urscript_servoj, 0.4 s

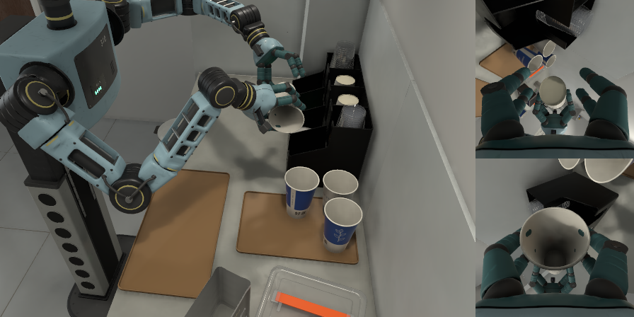R joints 40 6 -20 107 -149 84 18, 600 -38 293, 66 50 -56, -63 -4 -78, 68, tips 19 -42 131, 19 43 131, -19 41 131, -19 -40 131. L joints 82 55 -78 106 -98 36 34, 595 91 296, 59 -64 -50, 65 0 76, 72, tips 19 44 131, 19 -44 131, -19 -44 131, -19 44 131. Torso joints 805. Base. Camera 591 -845 855, -10 74 -67, 99 13 0
servoj([0.6901, 0.1126, -0.3430, 1.8664, -2.6073, 1.4673, 0.3122]) # right
rq_move(99) # right
set_thumb([0.019, -0.042, 0.131]) # right
set_index([0.019, 0.043, 0.131]) # right
set_middle([-0.019, 0.041, 0.131]) # right
set_ring([-0.019, -0.040, 0.131]) # right
servoj([1.4341, 0.9646, -1.3649, 1.8580, -1.7019, 0.6312, 0.5893]) # left
rq_move(91) # left
set_thumb([0.019, 0.044, 0.131]) # left
set_index([0.019, -0.044, 0.131]) # left
set_middle([-0.019, -0.044, 0.131]) # left
set_ring([-0.019, 0.044, 0.131]) # left
set_torso([0.805])
set_base([0.000, 0.000, 0.0000])

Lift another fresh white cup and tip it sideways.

servoj([0.6911, 0.1092, -0.3522, 1.8688, -2.6119, 1.4694, 0.3559]) # right
rq_move(133) # right
set_thumb([0.019, -0.040, 0.131]) # right
set_index([0.019, 0.040, 0.131]) # right
set_middle([-0.019, 0.040, 0.131]) # right
set_ring([-0.019, -0.039, 0.131]) # right
servoj([1.4336, 0.9652, -1.3649, 1.8582, -1.7013, 0.6308, 0.5881]) # left
rq_move(90) # left
set_thumb([0.019, 0.045, 0.131]) # left
set_index([0.019, -0.045, 0.131]) # left
set_middle([-0.019, -0.045, 0.131]) # left
set_base([0.000, 0.000, -0.0001])
